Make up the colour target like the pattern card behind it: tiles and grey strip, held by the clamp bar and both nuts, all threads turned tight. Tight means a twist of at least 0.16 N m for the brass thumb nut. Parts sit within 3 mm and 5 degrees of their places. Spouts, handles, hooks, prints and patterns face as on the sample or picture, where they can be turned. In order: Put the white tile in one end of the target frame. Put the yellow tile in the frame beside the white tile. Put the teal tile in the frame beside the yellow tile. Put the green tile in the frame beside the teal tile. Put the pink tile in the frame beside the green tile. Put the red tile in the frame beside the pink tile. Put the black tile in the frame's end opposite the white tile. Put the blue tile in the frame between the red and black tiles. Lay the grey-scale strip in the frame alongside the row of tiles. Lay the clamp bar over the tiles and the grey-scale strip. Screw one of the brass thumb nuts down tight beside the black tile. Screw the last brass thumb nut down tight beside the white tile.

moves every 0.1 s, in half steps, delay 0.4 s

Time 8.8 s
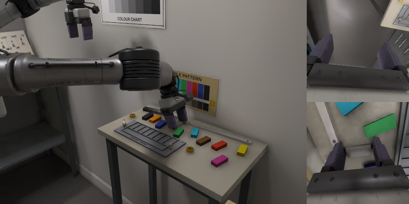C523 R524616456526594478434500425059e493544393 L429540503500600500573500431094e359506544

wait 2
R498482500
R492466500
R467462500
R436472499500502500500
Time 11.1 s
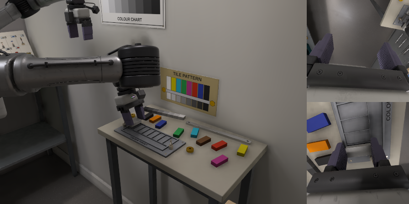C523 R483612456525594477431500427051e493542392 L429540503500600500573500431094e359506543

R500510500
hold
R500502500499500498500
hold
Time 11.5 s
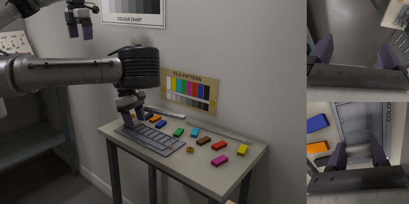C523 R484614455525594477431500427051e493543392 L429540503500600500573500431094e359506543

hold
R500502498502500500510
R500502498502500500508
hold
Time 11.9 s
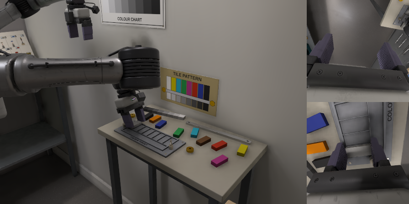C523 R483614455526594476431500427051e493543393 L429540503500600500573500431094e359506543

R500500500
R501496502
R504480499e500484498
R512464495 Le501500502
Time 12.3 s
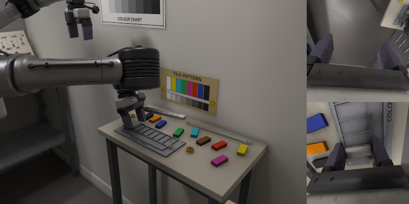C523 R483615455525594477431500427059e493543392 L429540502500600500573500431094e359506543

R542466482500498500500e498480465
R568478465498496500500e498486448 Le500508498
R585484455500494500500e497490439
R589496456500494500500
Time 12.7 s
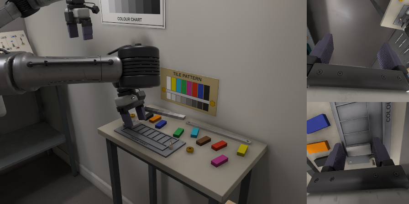C523 R484611455526594477431501427059e493542392 L429539503500600500573500431094e359505544

R590504454500494500500
R590500454500494500500
R591500457500496500500
R591500457500496500500
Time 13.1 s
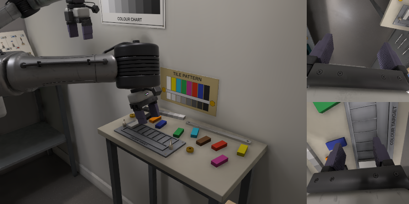C523 R499607448526594478434501425059e493539382 L429539503500600500573500431094e359506544

R589500456500494500500e495498478
R590500454500494500500e496496483
R589498456500494500500
R591498457500494498500
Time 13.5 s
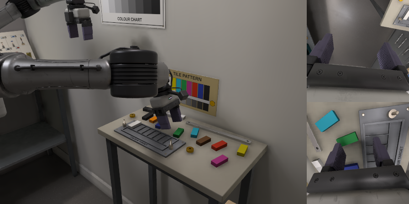C523 R519608438527594479437500423059e491540372 L429540503500600500573500431094e359506544

R591500459500494498500
R589500456500494500500
R589500458500494500500
R591502459500494498500e505504528
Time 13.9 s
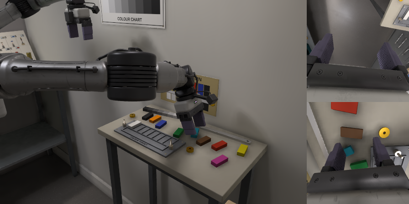C523 R539607428527594480440500420059e491540368 L429540503500600500573500431094e359506544

R586508460500496498500
R577512465500496500500
R551522478500496500500
R525528490
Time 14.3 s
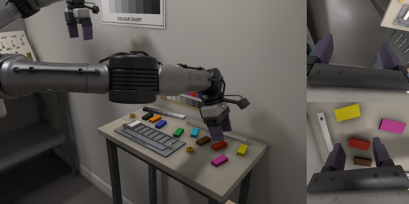C523 R561608417528594481444500417059e491542371 L429540503500600500573500431094e359506544

R509520498
hold
hold
R500500502
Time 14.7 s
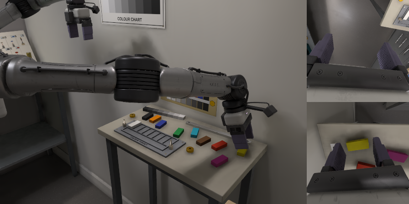C523 R572611412528594482446500416059e492545378 L429540503500600500573500431094e359506544

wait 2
R502504500
R501508502
R500512502
R500514500
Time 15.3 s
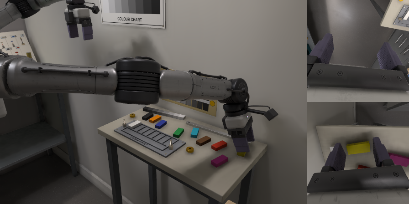C523 R573613412529594482446500416059e492547379 L429540503500600500573500431094e359506544

R500512500
R500508500
R500504500
R500502500
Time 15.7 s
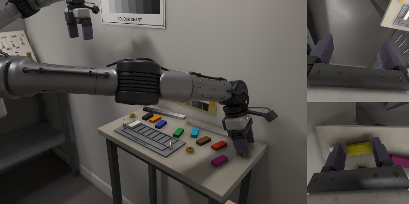C523 R573615412529594482446500416059e493548380 L429540503500600500573500431094e359506544

R500500500500500500481
hold
hold
hold
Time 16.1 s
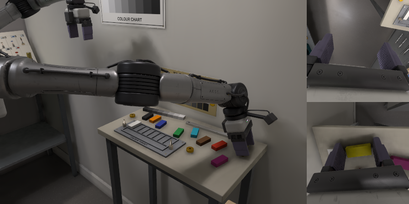C523 R573616412529594482446500416059e493549380 L429540503500600500573500431094e359506544

hold
hold
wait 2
R498478501
R488458505
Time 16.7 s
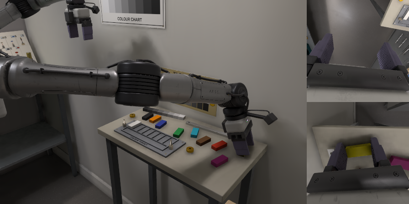C523 R573616412529594482446500416051e493549380 L429540503500600500573500431094e359506544

R460458519500502500500
R430470532500506500500e493468455 Le500498500
R409486541500506500500e493472461
R405496544500506500500
R403502544500506502500
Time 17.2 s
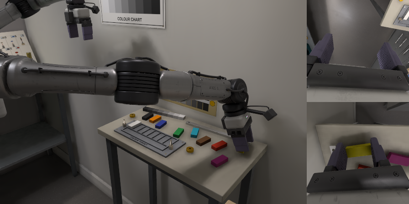C523 R572612412529594482446500416051e492546378 L429540503500600500573500431094e359506544

R402502546500508502500
R402502546500508502500
R402500546500506500500
R404500546500506500500e503492513
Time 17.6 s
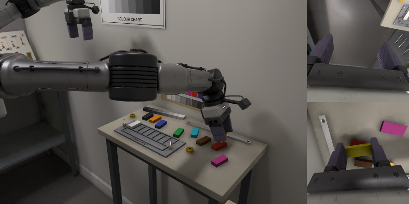C523 R555608420529594481443501418051e491541369 L429540503500600500573500431094e359506544

R402502546500506502500e505494522
R402502546500506502500e506494526
R402502546500508502500e506496532
R404500546500508500500e507496539
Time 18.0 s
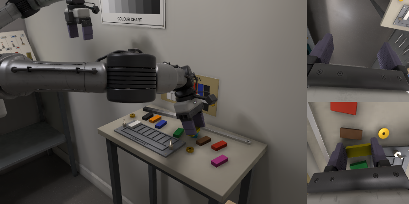C523 R534608430528594479439501421051e490541367 L429540503500600500573500431094e359506544

R404502546500506500500e507500547
R405506544500506502500e507502553
R414510540500506502500e506506551
R439520528502504500500e502508540
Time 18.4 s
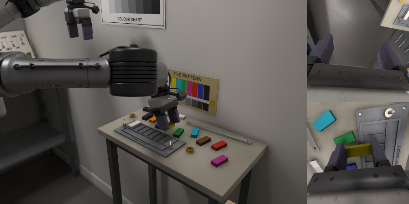C523 R513608440527594478435500424051e492539373 L429540503500600500573500431094e359506544

R466526514
R486516505
hold
hold
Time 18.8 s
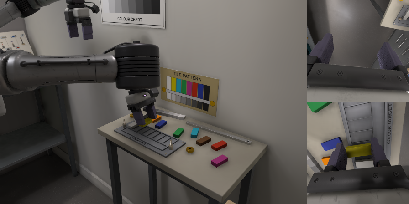C523 R493609449525594477432500427051e493539383 L429539503500600500573500431094e359506544

hold
R500504500
R500508500
R500510500
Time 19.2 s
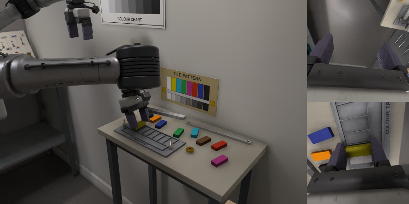C523 R488612451525594477431501427051e493541387 L429539503500600500573500431094e359507543

R500510500
hold
hold
R500502500
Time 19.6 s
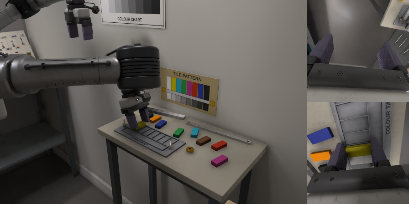C523 R488613451525594477431501427051e493541387 L429540503500600500573500431094e359507543

hold
R500502500500500500510
R500502500500500500508
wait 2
R502496499
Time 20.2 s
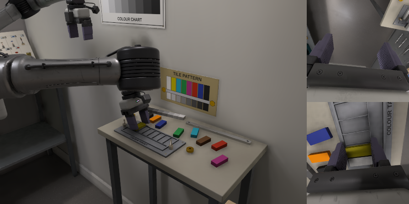C523 R488614451525594477431500427051e493542387 L429540503500600500573500431094e359507543

R504482499
R513468497500498500500
R543470492500490500500
R573478487500484500500
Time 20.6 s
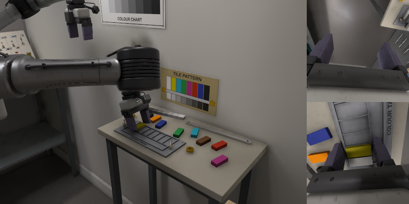C523 R488615451525594477431500427059e493542387 L429540503500600500573500431094e359507543

R589490483500480500500
R593496484500478500500
R593500482500478500500e497496479
R595500482500478500500
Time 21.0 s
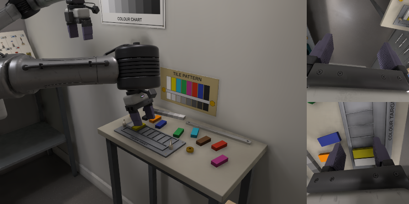C523 R494609450526594478435500424059e493540384 L429540503500600500573500431094e359507543

R595498482500478500500
R593500482500478500500
R589508483500480498500
R580514485500482498500
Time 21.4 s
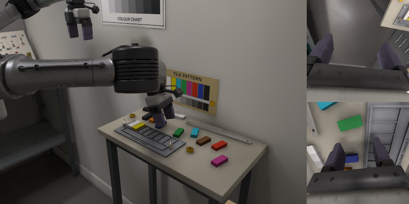C523 R515608446529594482448500415059e492540378 L429540503500600500573500431094e359507543

R552520490500486498500
R525524498
R508518500500498500500
hold
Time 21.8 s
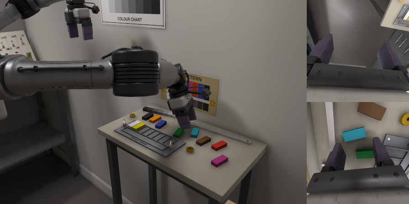C523 R535609442531594487462500408059e492541375 L429540503500600500573500431094e359507543

hold
hold
hold
R498500501
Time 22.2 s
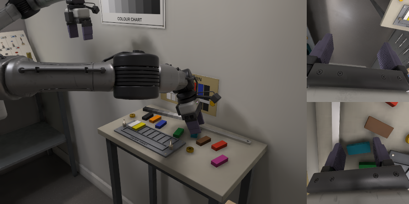C523 R540613441532594489466500406059e492543377 L429540503500600500573500431094e359507543

hold
hold
hold
R500504502
R500510502500498500500
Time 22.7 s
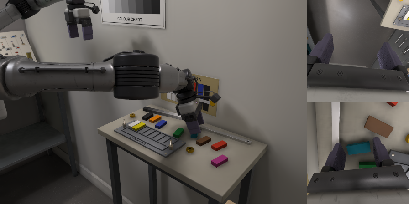C523 R540613441532594489466500406059e492543377 L429540503500600500573500431094e359507543

R500514500
R500514500e500498506
R500510500
R502506500
R500504498
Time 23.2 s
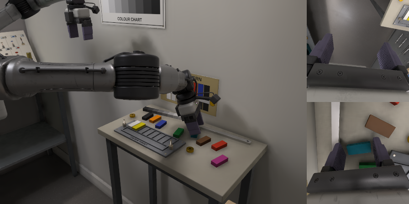C523 R540614442532594489467500406059e492543377 L429540503500600500573500431094e359507543

hold
R500500500500500500481
hold
hold
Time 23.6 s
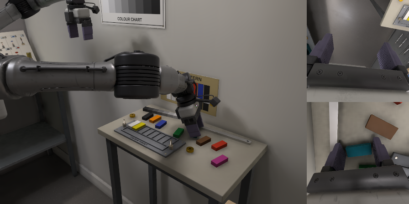C523 R540616442532594489467500406059e492544378 L429540503500600500573500431094e359507543

hold
hold
hold
hold
hold
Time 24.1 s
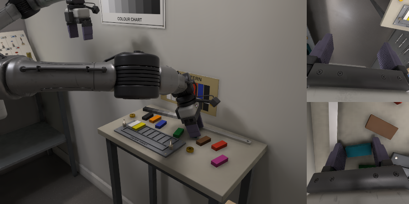C523 R540616442532594489467500406053e492544378 L429540503500600500573500431094e359507543

R498478500
R487460501500504500500
R455462505500512500500
R421476509500520500500
R400490512500524502500
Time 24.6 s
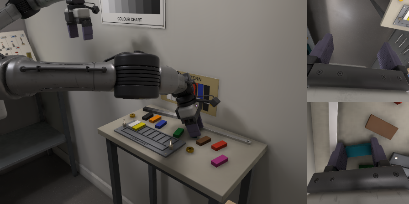C523 R540616442532594489467500406051e492544378 L429540503500600500573500431094e359507543

R396496511500526502500e500492506
R396500511500528500500e501492511
R396500513500528500500e502498515
R396506511500526502500e503498521
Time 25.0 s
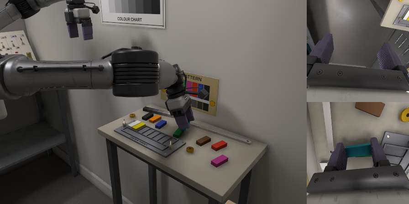C523 R528609443531594486457500410051e492541375 L429540503500600500573500431094e359507543

R404510511498524500500e503502528
R430516507498518500500e503506528
R460520504500510502500e502510517
R483514502
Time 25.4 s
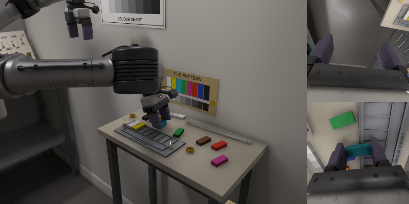C523 R505609446528594480440501420051e492540376 L429540503500600500573500431094e359507543

R494508500500502500500
R500500502
hold
hold
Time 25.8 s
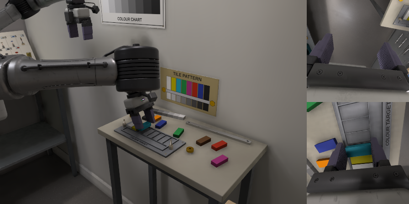C523 R493612447525594477432500427051e493540381 L429540503500600500573500431094e359507543

hold
R500504500
R500510500
R500512500
R500510500
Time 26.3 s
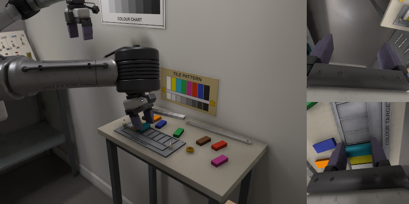C523 R492612447525594477431500427051e493541382 L429540503500600500573500431094e359507543

R500506500
hold
hold
R500502500500500500510
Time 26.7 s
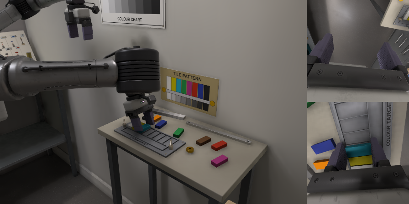C523 R492614447525594477431500427051e493542382 L429540503500600500573500431094e359508543

R500502500500500500508
hold
hold
R504492501
R508476500500498500500
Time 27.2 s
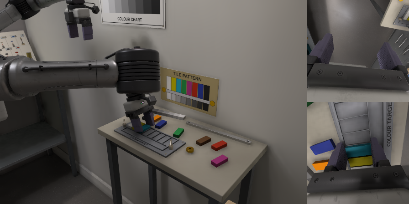C523 R492615447525594476431500427052e493542382 L429540503500600500573500431094e359508543

R530468495500492500500
R562474491500486500500
R586486486500482500500
R592496486500478500500
